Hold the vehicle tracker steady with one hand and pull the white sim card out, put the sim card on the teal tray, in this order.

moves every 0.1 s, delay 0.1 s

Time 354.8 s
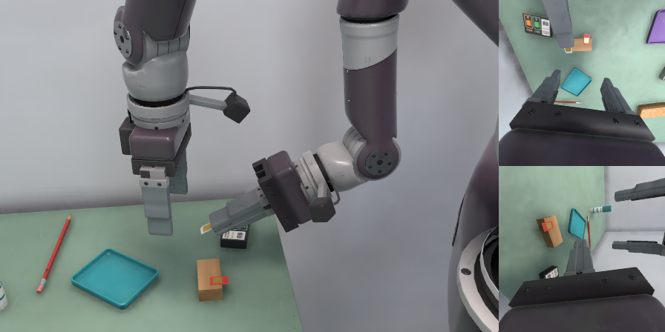C533 R485620403412544484457410493000e538525411 L473607394500600501489501401076e500494361

R454501494503500486500 L479482471
R457503494502500487500 L482484475
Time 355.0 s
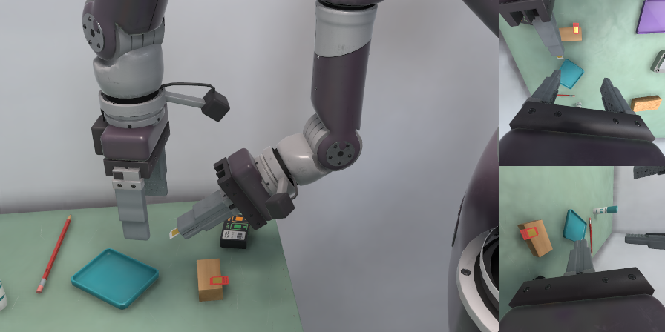C533 R474621402417553485448415491000e534522407 L467602387500600501489501401076e498490355

R462504495502500489500 L485487479
R468506496502500492500 L489490483
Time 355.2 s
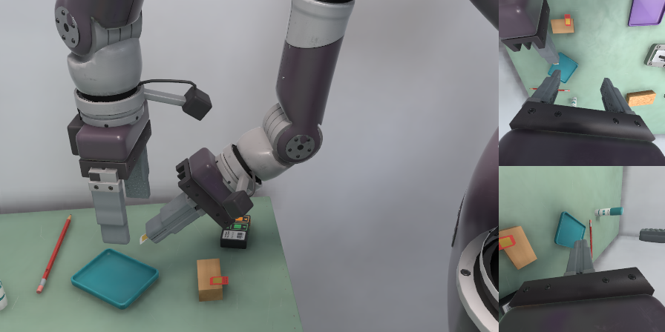C533 R465622400422561485440421490000e531520403 L463599381500600501489501401076e496487351

R475509497 L494493490
R483513498500500498500
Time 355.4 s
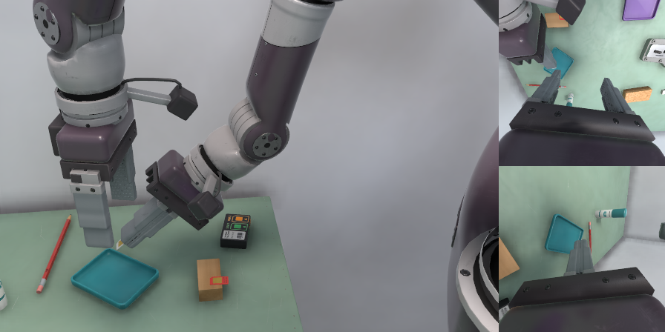C533 R457623399426566486435425489000e528521401 L461597378500600500489501401076e495486349

R492513500
R499511500
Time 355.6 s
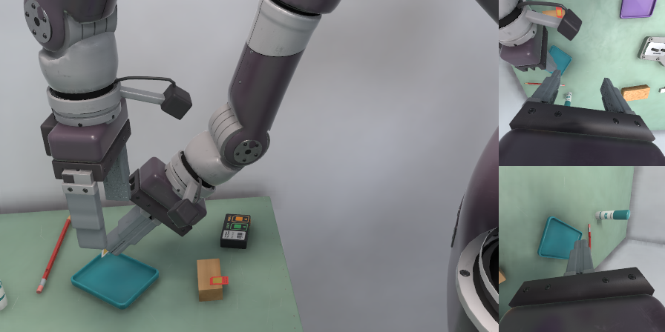C533 R453626398427567486434426489000e527525400 L460596377500600500489500401076e495485348

R502507500
R502503500
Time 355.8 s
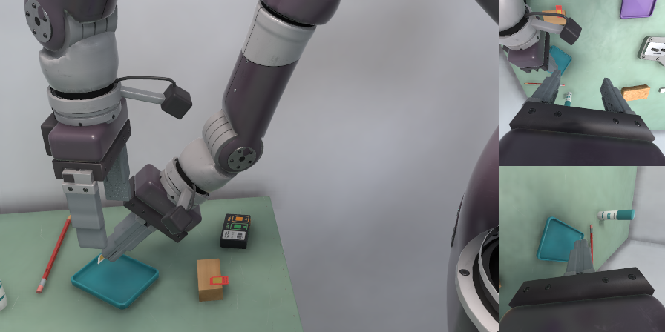C533 R452629398427567486434426489000e526529400 L460596377500600500489500401076e495486348

R502501501
hold
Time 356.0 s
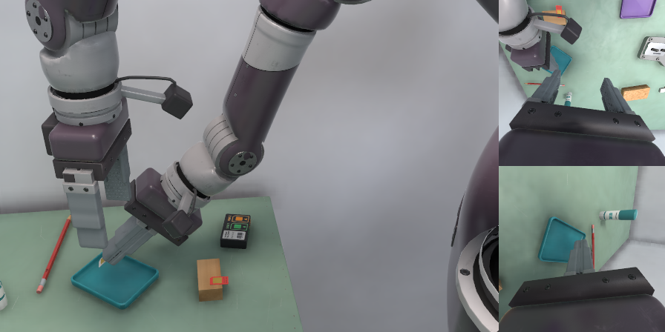C533 R452629398427567486434426489000e526529400 L460596377500600500489500401076e495486348

hold
hold
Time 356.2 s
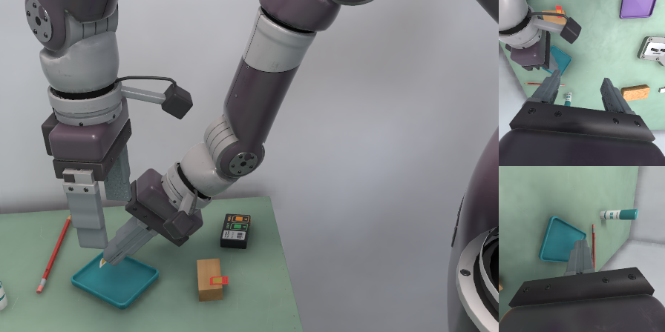C533 R452630399427567486434426488000e526529400 L460596377500600500489500401076e495486348

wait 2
R502499500 L502499501
hold
R502499500
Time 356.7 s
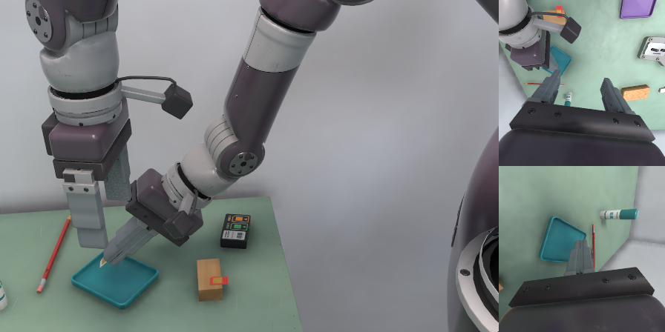C533 R452630399427567486434426488000e526529400 L460596377500600500489500401076e495486348

hold
hold
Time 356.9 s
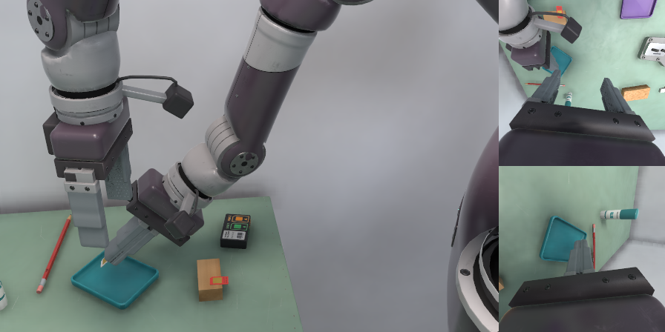C533 R452630399427567486434426489000e526529400 L460596377500600500489500401076e495486348

R502504499
R503510498
R503512498
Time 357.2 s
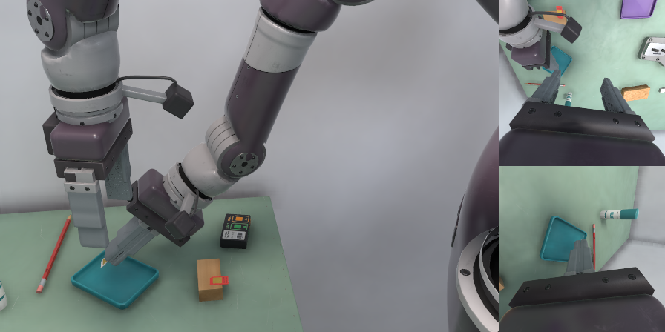C533 R453630399427567486434426489000e526530400 L460596377500600500489500401076e495486348

R502510499
R502508499
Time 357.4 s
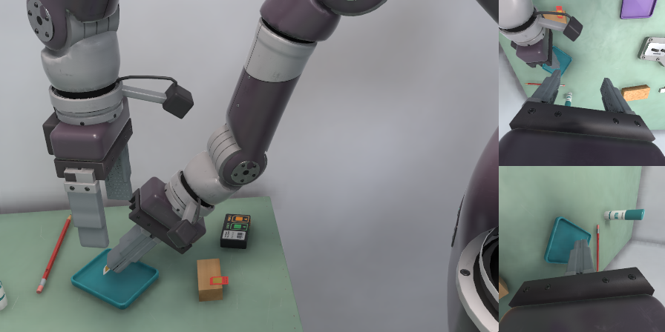C533 R453633398427567486434426489000e526532400 L460596377500600500489500401076e495486348

R501505499
R501502500
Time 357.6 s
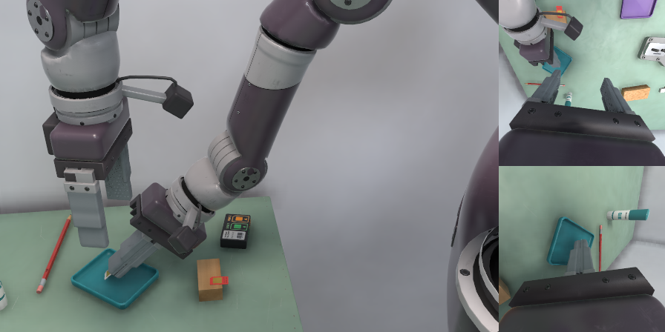C533 R453635398427567486434426488000e526534400 L460596377500600500489500401076e495486348

R501500500
hold
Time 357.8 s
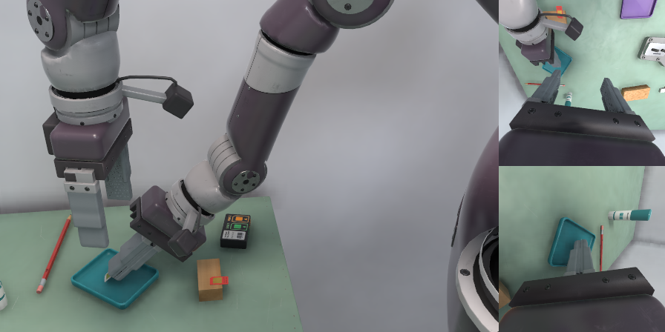C533 R453636398427567486434426488000e526535400 L460596377500600500489500401076e495486348

hold
R501499500500500500513
hold
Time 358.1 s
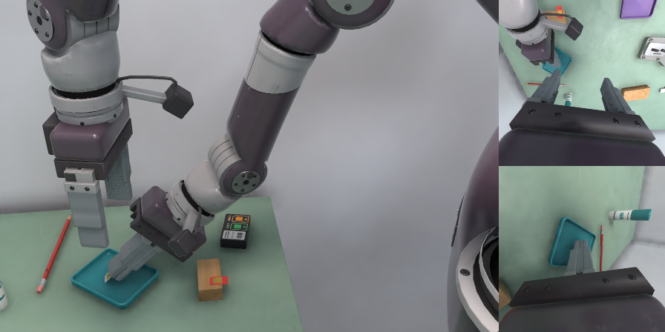C533 R453636398427567486434426488000e526535400 L460596377500600500489500401076e495486348

hold
hold
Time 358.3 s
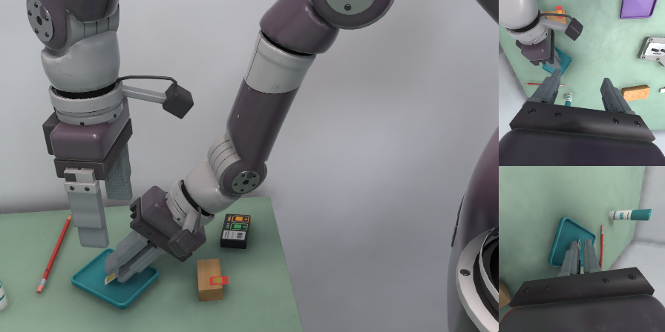C533 R453636398427567486434426489013e526535400 L460596377500600500489500401076e495486348

R502498500
R504497500
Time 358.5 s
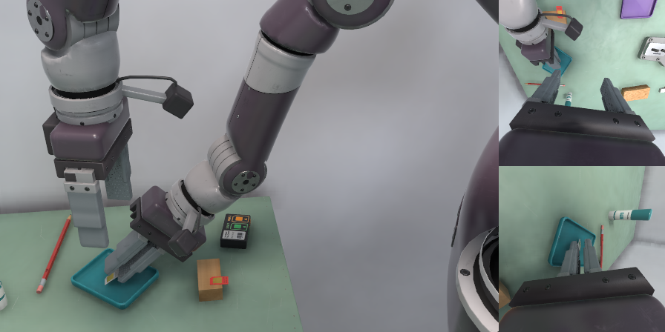C533 R453636398427567486434426488013e526535400 L460596377500600500489500401076e495486348

R506497500
R508497501
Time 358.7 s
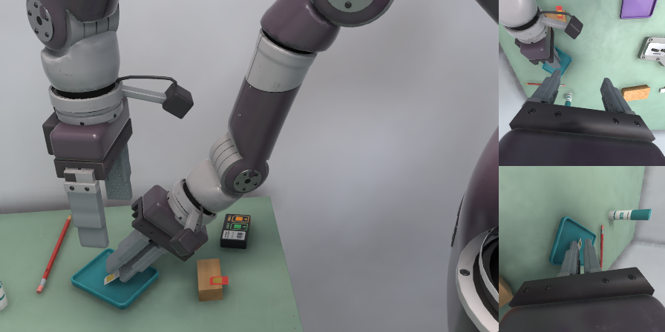C533 R454636398427567486434426488013e526534400 L460596377500600500489500401076e495486348

R509493501
R509487501
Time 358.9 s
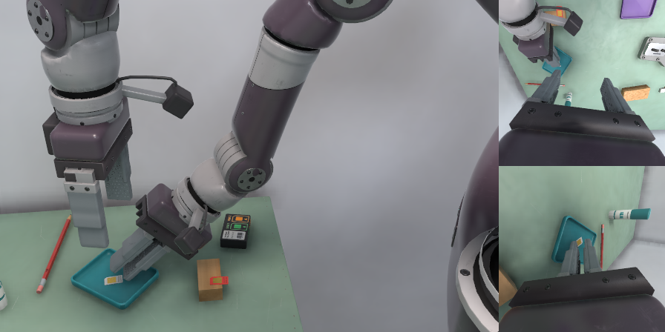C533 R456635398427567486434426489013e527534400 L460596377500600500489500401076e495486348

R508479502
R510473502
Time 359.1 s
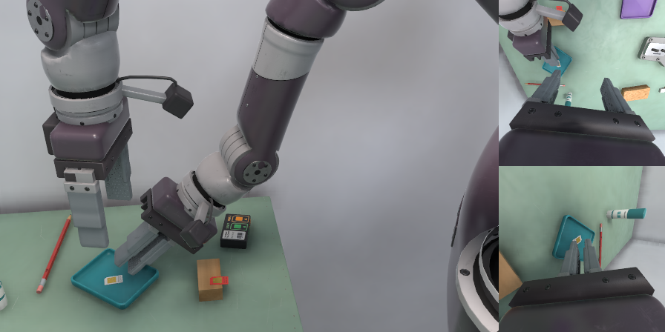C533 R457632399427567486434426488013e527531401 L460596377500600500489500401076e495486348

R512467501
R513465501
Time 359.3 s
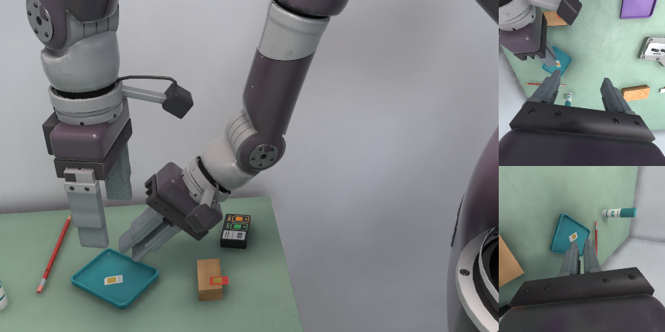C533 R459626399427567486434426489013e528525401 L460596377500600500489500401076e495486348

R513465502
R512468502500500500500
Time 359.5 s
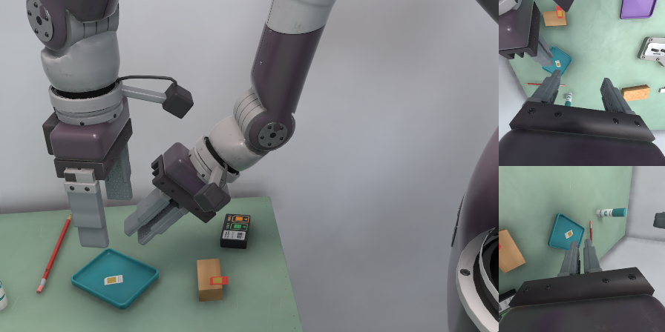C533 R463617400427567486434426489013e531513402 L460596377500600500489500401076e495486348

R510473501
R508477501
